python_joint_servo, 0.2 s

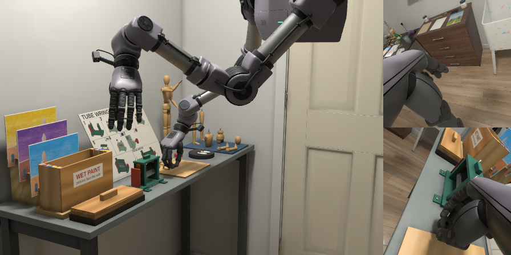R joints -23 39 82 80 -36 -63, 280 -469 55, 0 0 -100, 86 51 0, 18, tips 15 29 124, 22 62 125, 5 62 126, -12 42 56, -28 40 51. L joints 34 -12 91 131 108 -113, 597 197 373, 12 -2 -99, -13 -99 0, 96, tips 15 12 123, 26 -105 124, 5 -106 125, -16 -106 122, -40 -102 103. Torso joints 687. Base. Camera 759 1426 601, -28 -94 -20, -96 28 0
right.servo_j([-0.396, 0.688, 1.429, 1.392, -0.634, -1.096])
right.gripper.move(0.018)
right.move_thumb(0.015, 0.029, 0.124)
right.move_index(0.022, 0.062, 0.125)
right.move_middle(0.005, 0.062, 0.126)
right.move_ring(-0.012, 0.042, 0.056)
right.move_little(-0.028, 0.040, 0.051)
left.servo_j([0.592, -0.202, 1.582, 2.280, 1.883, -1.967])
left.gripper.move(0.096)
left.move_thumb(0.015, 0.012, 0.123)
left.move_index(0.026, -0.105, 0.124)
left.move_middle(0.005, -0.106, 0.125)
left.move_ring(-0.016, -0.106, 0.122)
left.move_little(-0.040, -0.102, 0.103)
torso.move(0.687)
base.move(0.000, 0.000, 0.000)

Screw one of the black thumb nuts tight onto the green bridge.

right.servo_j([-0.442, 0.794, 1.549, 1.394, -0.700, -1.093])
right.gripper.move(0.003)
right.move_thumb(0.017, 0.042, 0.120)
right.move_index(0.022, 0.055, 0.123)
right.move_middle(0.005, 0.055, 0.122)
right.move_little(-0.027, 0.040, 0.051)
left.servo_j([0.593, -0.204, 1.579, 2.279, 1.882, -1.965])
